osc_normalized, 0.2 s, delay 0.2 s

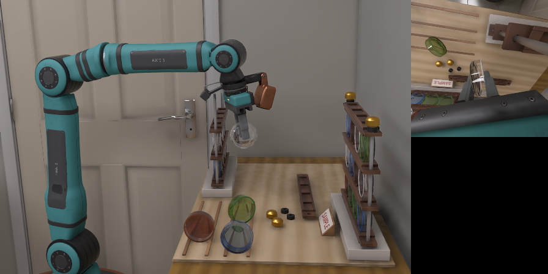R 655 13 211, 15 9 -99, -54 84 -1, 22. Camera 1047 -1423 560, -32 92 -23, 95 33 -3

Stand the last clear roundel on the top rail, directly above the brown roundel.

[-0.184, 0.226, 0.117, -0.107, 0.039, 0.438, 1.00]
